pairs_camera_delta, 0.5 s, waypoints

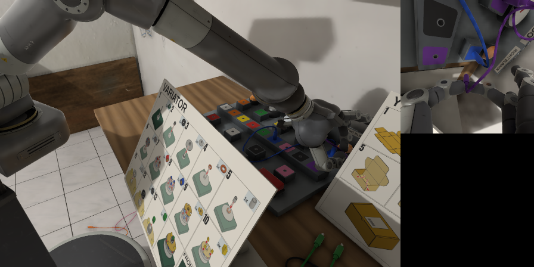R 356 47 687, 73 55 40, 48 -83 28, 4, tips 0 -16 158, 30 95 177, 0 11 160, -30 97 175. Base. Camera 1384, -4 -83 -56

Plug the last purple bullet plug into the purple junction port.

position x=-3 y=-6 z=-2 rotation rx=+0.0 ry=-0.1 rz=+0.0 grip=-4 thumb thumb_x=+0 thumb_y=+11 thumb_z=-7 index index_x=+0 index_y=+0 index_z=+0 middle middle_x=+0 middle_y=-19 middle_z=-11 ring ring_x=+0 ring_y=-1 ring_z=+0
